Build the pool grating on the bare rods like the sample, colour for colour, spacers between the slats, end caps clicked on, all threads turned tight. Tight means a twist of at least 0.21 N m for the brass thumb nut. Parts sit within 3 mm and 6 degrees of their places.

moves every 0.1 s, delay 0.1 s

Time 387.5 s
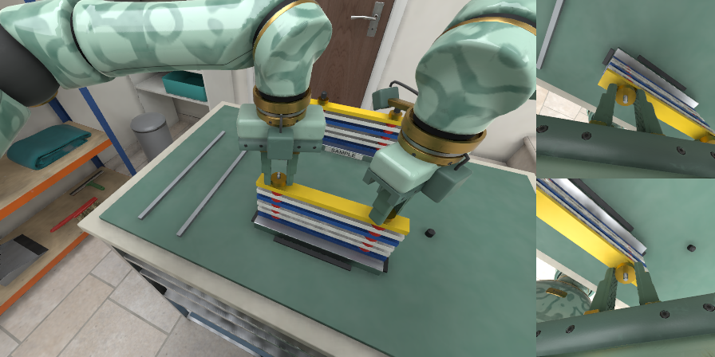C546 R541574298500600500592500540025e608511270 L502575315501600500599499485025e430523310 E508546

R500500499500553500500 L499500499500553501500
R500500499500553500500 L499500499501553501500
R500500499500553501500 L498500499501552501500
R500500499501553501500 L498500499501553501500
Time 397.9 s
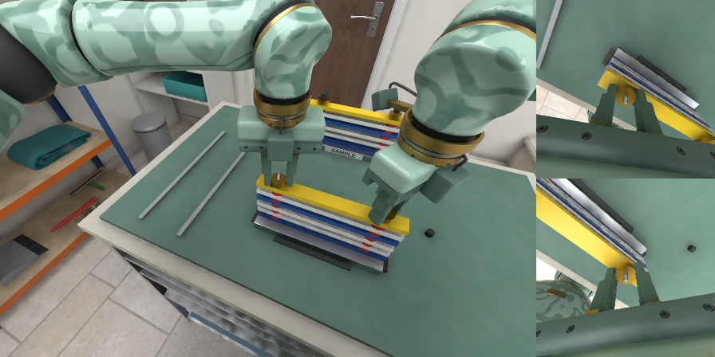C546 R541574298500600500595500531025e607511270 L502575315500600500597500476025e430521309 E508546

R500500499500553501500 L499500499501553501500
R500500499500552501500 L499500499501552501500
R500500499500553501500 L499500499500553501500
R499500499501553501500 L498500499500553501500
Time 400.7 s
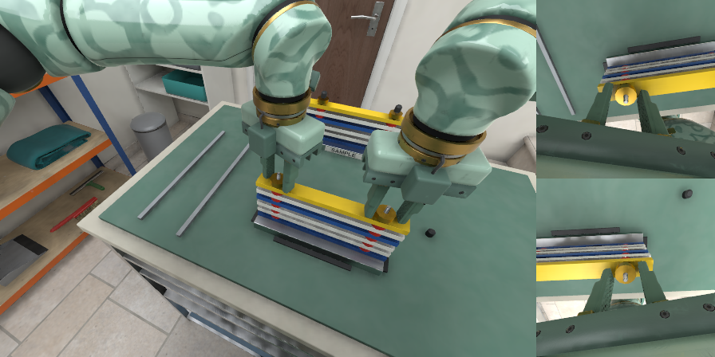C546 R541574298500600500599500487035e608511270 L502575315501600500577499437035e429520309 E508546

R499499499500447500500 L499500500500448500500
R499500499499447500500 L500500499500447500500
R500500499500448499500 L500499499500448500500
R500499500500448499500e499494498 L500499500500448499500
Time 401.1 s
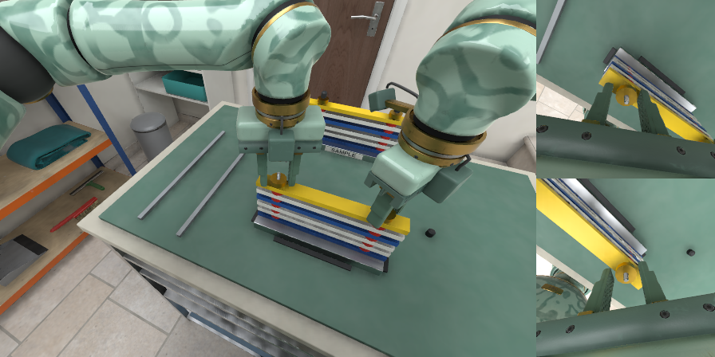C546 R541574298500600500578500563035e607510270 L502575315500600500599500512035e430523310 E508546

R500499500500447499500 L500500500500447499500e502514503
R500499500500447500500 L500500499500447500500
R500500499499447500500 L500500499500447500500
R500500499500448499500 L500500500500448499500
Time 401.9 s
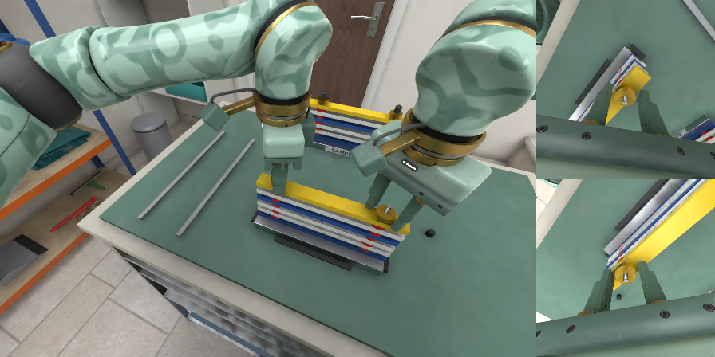C546 R541574298500600500429500570035e607508269 L502575315500600500477500597031e431534312 E508546

R500500500500531500500 L500499500500531500500
R500500500500550500500 L500499500500550500500
R500500500500553501500 L500499500500553501500
R500500500500553501500 L500499500500553501500
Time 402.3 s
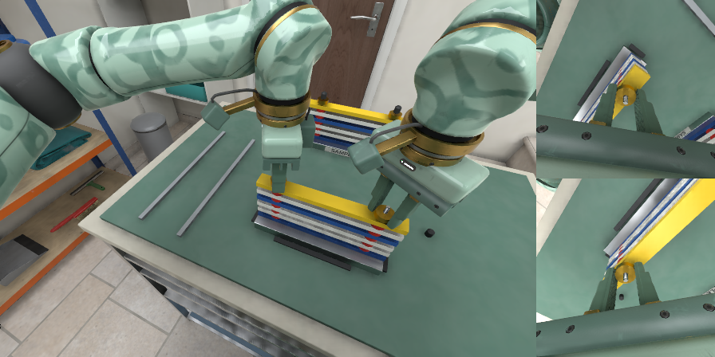C546 R541575298500600500456500590025e607508270 L502576315500600500510500599025e431531312 E508546

R500500500500553501500 L500500500500553501500
R500500500500553501500e500499499 L500499499501553501500
R500500500501553501500 L500499499501553501500
R500500500501552500500 L500500499500552500500
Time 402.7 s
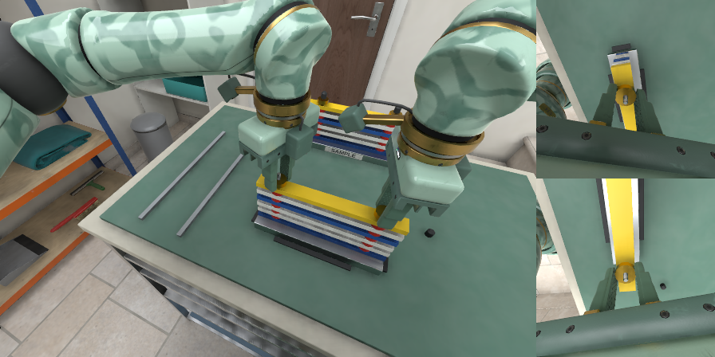C546 R541574298500600500544500590025e607509270 L502576315500600500585500553025e430525310 E508546

R500500500501553500500 L500500499500553500500
R500500500501553501500 L499500499500553501500
R500500500501553501500 L499500499500553501500
R500500500500553501500 L499500499500553501500
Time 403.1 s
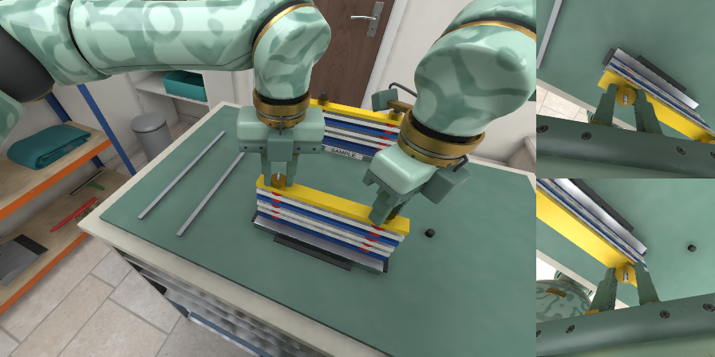C546 R541574298500600500591500541025e607510270 L502576315501600500599499486025e430522310 E508546

R500500500500553501500 L499500499500553501500
R500500500500553500500 L499500499501553501500
R500500500500553500500 L499500499501553501500
R500500500501553501500e501502500 L499500499501553501500
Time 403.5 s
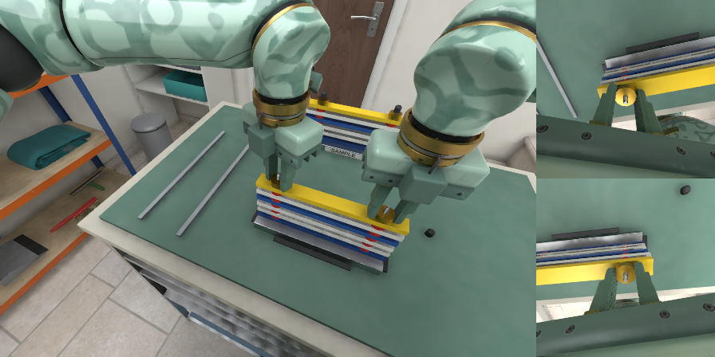C546 R541575298500600500588500453025e608513271 L502576315501600500550499414025e429518308 E508546

R500500500501553501500 L498500499500553501500
R500500500501553501500 L498500499501553501500
R500500500500553501500 L498500499501553501500
R500500500500553501500 L498500500501553501500
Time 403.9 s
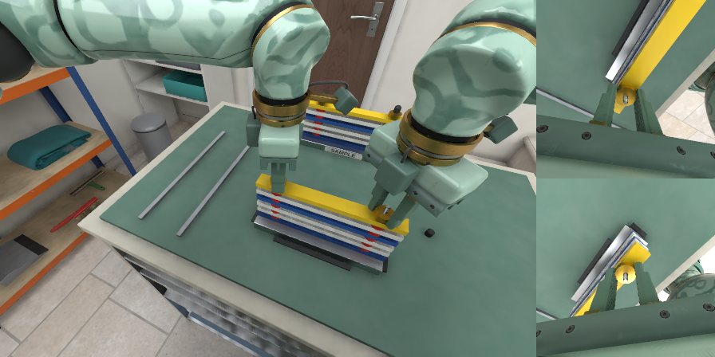C546 R541575298500600500537500407025e608514272 L502576315501600500483500401025e429516308 E508546

R500500500500553500500 L499499500500554502500
R500500500500554500500 L499499500500554502500
R500499500501550500500e501501500 L499500500501550501500
R499499500501531500500 L499500500501531500500e499500500
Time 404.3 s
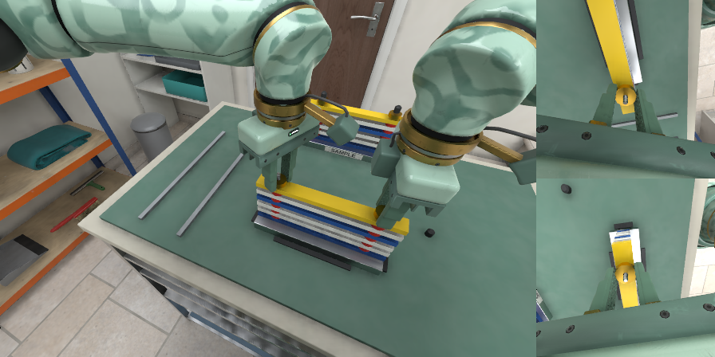C546 R541575298500600499460499408025e609517273 L502576315500600499418500443025e430513307 E508546

R499499500500511500500 L499499500500511500500
R499499500500503500500
hold
hold
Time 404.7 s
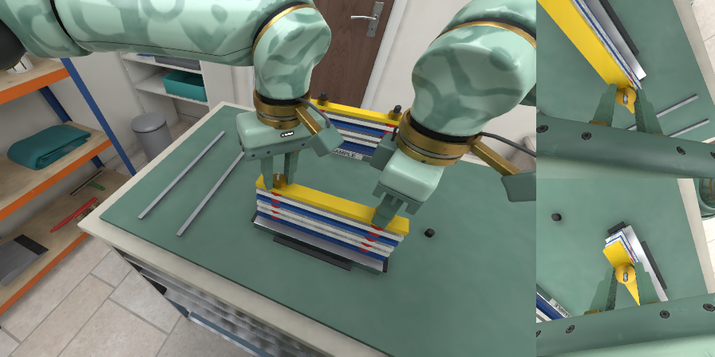C546 R541575298500600499437500423025e608517273 L502576315500600499405500467025e430513307 E508546

R500499500500479500510 L499499500500479500510
R500499500500456500500 L499499500500457500500
R500499500500448500500 L500500499500449500500
R500500499500447500500 L500500499500447500500
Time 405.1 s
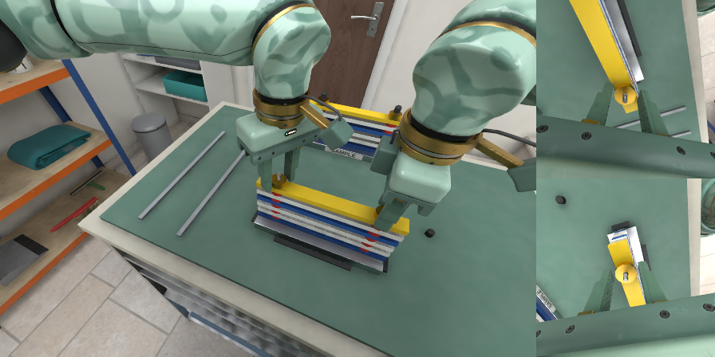C546 R541575298500600499464499407035e609516272 L502576315500600499420500440035e430514307 E508546

R500500499500447499500 L500500500501447500500
R500500499500448499500 L500500500500448500500
R500499499500448500500 L500499499500448499500
R500499500500448500500e499493497 L500499499500447499500
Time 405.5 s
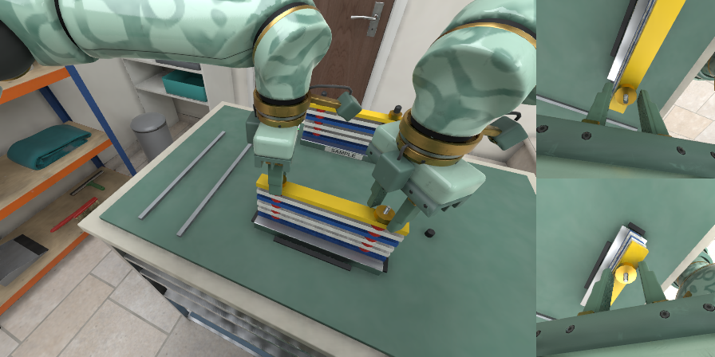C546 R541575298500600500543499410035e608514272 L502576315500600499488499401035e430516308 E508546

R500500500500447499500 L500500499500447500500
R499500499500447499500 L499500500500447500500
R499499499500448500500 L500499500500448500500
R500499499500447500500 L500499500500447500500
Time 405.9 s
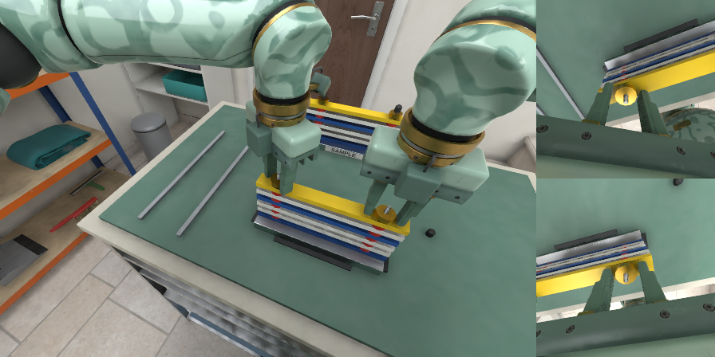C546 R541574298500600500594500467035e608512271 L502575315500600500563500422035e430518309 E508546

R501499500500447499500 L500500499500447500500e500511503
R500500500500447499500 L500500499500447499500
R499500500500448500500 L500500500501448499500
R500500499500448500500 L500500500500448500500
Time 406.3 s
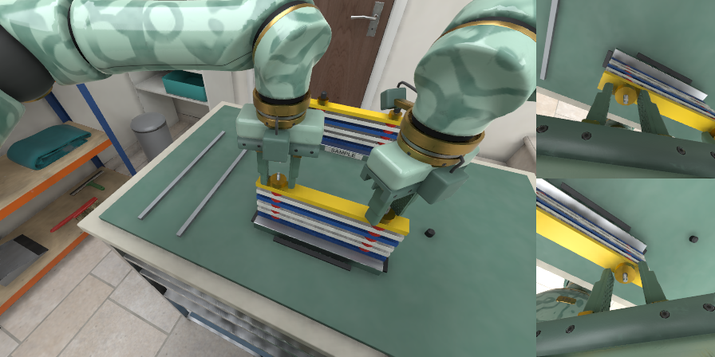C546 R541575298500600500589500546035e607510270 L502576315500600500600500492035e429523310 E508546

R500499499500448499500 L500499499500448500500
R500499499500447499500e498494498 L500499499500447500500
R500499500500447500500 L499500499500447499500
R500500499500447500500 L499500500500447499500
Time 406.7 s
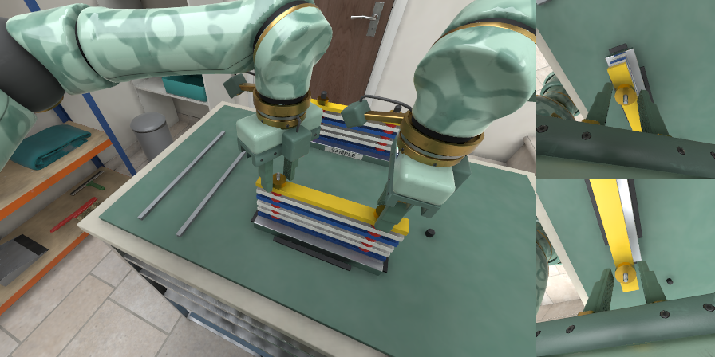C546 R541575298500600500530500595035e607509270 L502575315500600500575500566035e430526311 E508546

R500500499500447499500 L500499500500447500500
R500499500500447499500 L500500499500448500500
R500499500499447499500 L500500499500448499500
R500499499500454499481 L500500500500454499481
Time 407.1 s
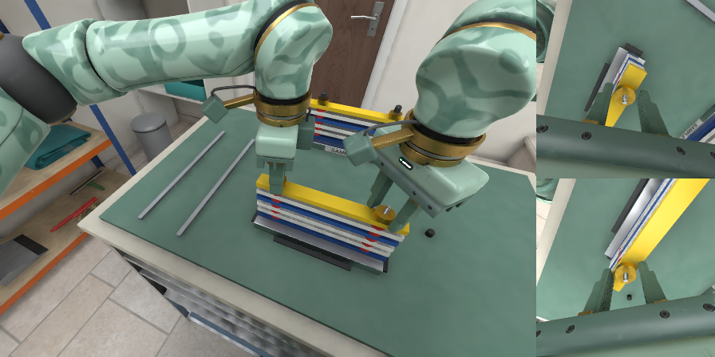C546 R541575298500600500443500582035e607508269 L502576315500600501495499600035e431532312 E508546

R499500499500491500500e500497499 L500500500500490500500
R500500500500529501500 L500499499500529501500
R500500500500547500500 L500499500500548501500
R500500500500550500500 L500499500500551500500
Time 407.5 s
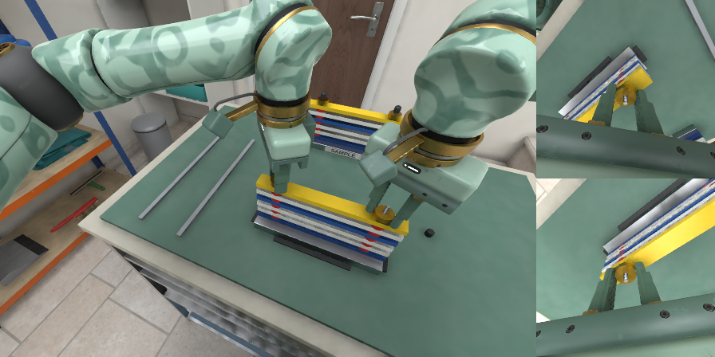C546 R541575298499600500437500578028e607508269 L502576315500600500488500599027e431532312 E508546

R500500500500550501500 L500499500500550500500
R500499500501550501500 L500499500501550500500e499493499
R500499500501550500500e500500500 L500499500501550500500
R499499500500550500500 L499499500500550500500
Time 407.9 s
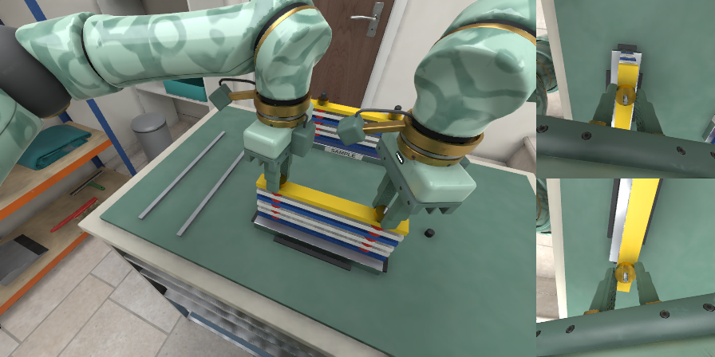C546 R541575298500600500508500600025e607509270 L502576315500600500559500581026e430528311 E508546

R499499500501550501500 L499499499501550501500
R500499500501550501500 L500499499501550501500
R500499500501551501500 L500499499500551500500
R500500500500552500500e500501501 L499500499500551500500
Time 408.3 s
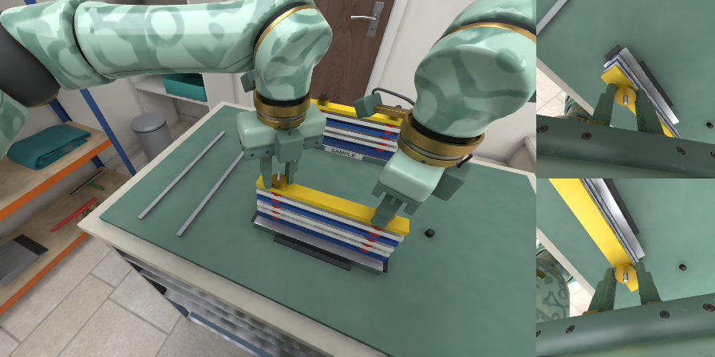C546 R541575298500600500573500568028e607510270 L502576315500600500598500519028e430523310 E508546

R500500500500551500500 L499500500500550501500
R500500500501547500500 L499500499500547501500
R500500499500529500500 L499500499500530500500
R500500499500510500500 L499499500500511500500
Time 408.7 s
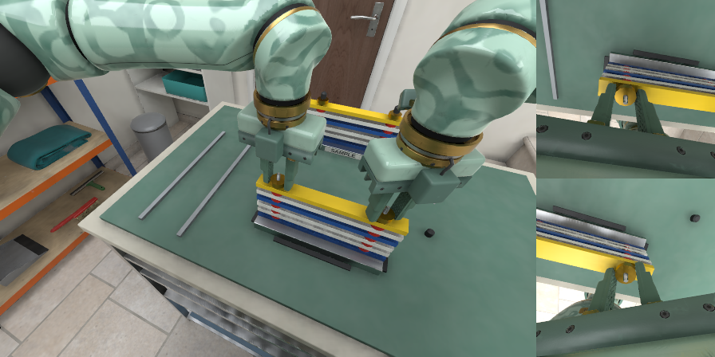C546 R541575298500600500600500500028e608511271 L502576315500600500585500448028e430520309 E508546

hold
hold
R500500500500524500500 L500499500500522500500
R500500500500547500500 L500499500500546500500
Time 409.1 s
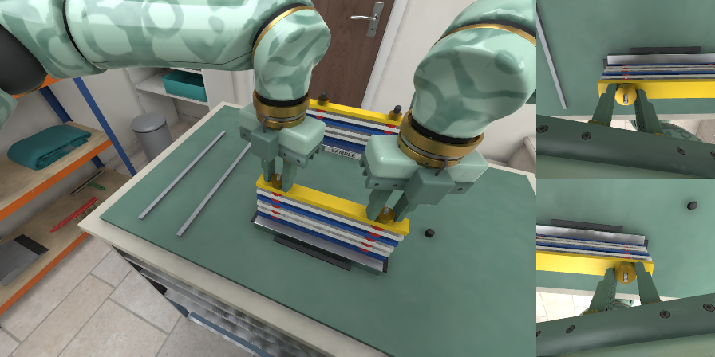C546 R541575298500600500600500492027e608512271 L502576315500600500580500440027e430520309 E508546

R500500499500554501500 L499499499501554501500
R499500499500550501500e501501500 L499499500501550501500
R499499499500532500500 L499500500500532500500
R500499500 L500500500500512500500
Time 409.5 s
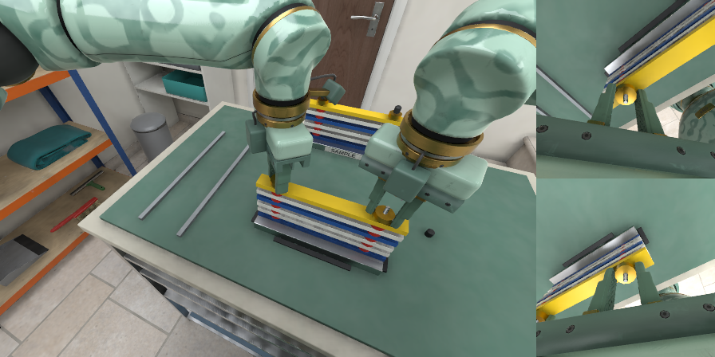C546 R541575298500600500568500427028e608513271 L502576315500600500520500402028e430517308 E508546

R500499500500502500500
hold
R500499500500504500500 L500500500500504500500
R500499500500523500500 L500500500500523500500
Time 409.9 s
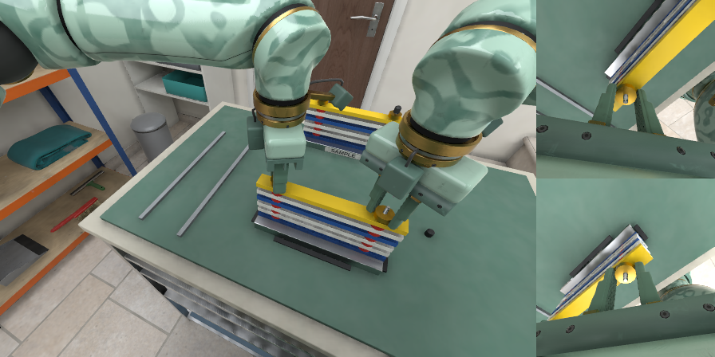C546 R541575298500600500561500421027e608513271 L502576315500600500510500400027e430517308 E508546

R500499500501544500500 L500500499500543500500
R500499500501553501500 L499499499501552500500
R499500499500551501500 L500499499501552500500
R499500500500532500500 L500499499500533501500
